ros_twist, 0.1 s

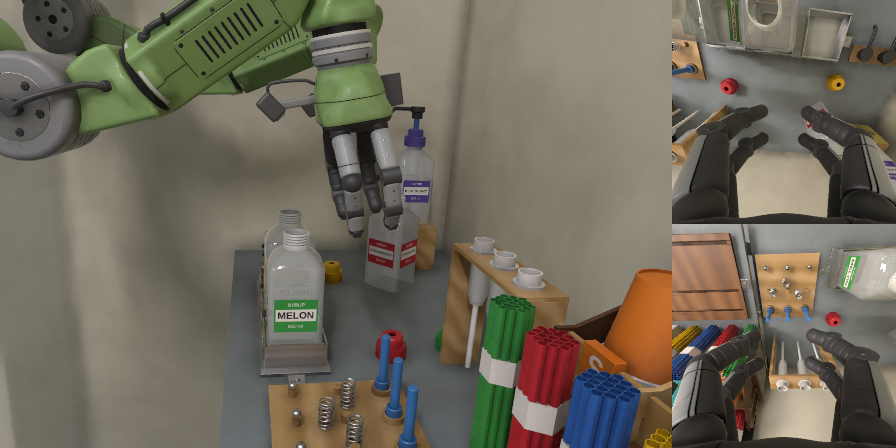R 491 -283 1025, 21 -2 -98, 11 99 0, 50, tips 18 -33 146, 18 33 146, -18 33 146, -18 -33 146. L 589 44 997, 9 -1 -100, 3 100 -1, 36, tips 18 26 146, 18 -26 147, -18 -26 146, -18 26 146. Base. Camera 314 -778 1156, 27 92 -27, 96 -27 5

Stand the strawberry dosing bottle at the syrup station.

right_twist: {linear: {x: 0.000, y: 0.000, z: 0.000}, angular: {x: 0.00, y: 0.00, z: 0.00}}
right_gripper: {position: 0.050}
right_thumb: {thumb_x: 0.000, thumb_y: 0.000, thumb_z: 0.000}
right_index: {index_x: 0.000, index_y: 0.000, index_z: 0.000}
right_middle: {middle_x: 0.000, middle_y: 0.000, middle_z: 0.000}
right_ring: {ring_x: 0.000, ring_y: 0.000, ring_z: 0.000}
left_twist: {linear: {x: 0.189, y: 0.188, z: -0.018}, angular: {x: 0.06, y: -0.13, z: 0.22}}
left_gripper: {position: 0.036}
left_thumb: {thumb_x: 0.000, thumb_y: 0.000, thumb_z: 0.000}
left_index: {index_x: 0.000, index_y: 0.000, index_z: 0.000}
left_middle: {middle_x: 0.000, middle_y: 0.000, middle_z: 0.000}
left_ring: {ring_x: 0.000, ring_y: 0.000, ring_z: 0.000}
cmd_vel: {linear: {x: 0.000, y: 0.000}, angular: {z: 0.00}}
